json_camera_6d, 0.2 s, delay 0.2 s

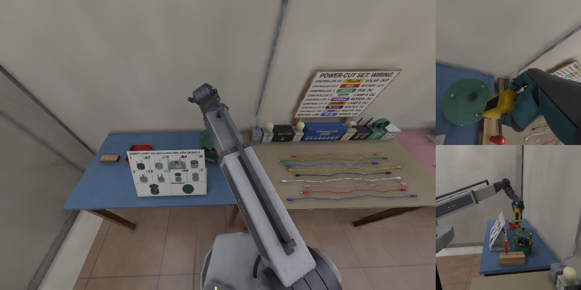R -4 -133 769, 2 67 74, 50 -65 57, 35, tips 7 19 121, 24 66 123, 9 70 123, -8 28 64, -17 31 56. Base. Camera 893, 0 -64 -77
{"arm": {"position": [-0.004, -0.133, 0.769], "rotation": [-0.864, -0.363, 0.350, 0.504, -0.649, 0.570], "gripper": 0.035, "thumb": [0.007, 0.019, 0.121], "index": [0.024, 0.066, 0.123], "middle": [0.009, 0.070, 0.123], "ring": [-0.008, 0.028, 0.064], "little": [-0.017, 0.031, 0.056]}, "base": [0.000, 0.000, 0.000]}

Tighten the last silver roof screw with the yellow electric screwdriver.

{"arm": {"position": [-0.004, -0.130, 0.772], "rotation": [-0.859, -0.365, 0.359, 0.511, -0.641, 0.572], "gripper": 0.020, "thumb": [0.017, 0.061, 0.104], "index": [0.021, 0.047, 0.117], "middle": [0.005, 0.046, 0.114], "ring": [-0.008, 0.029, 0.064], "little": [-0.016, 0.031, 0.057]}, "base": [0.000, 0.000, 0.000]}
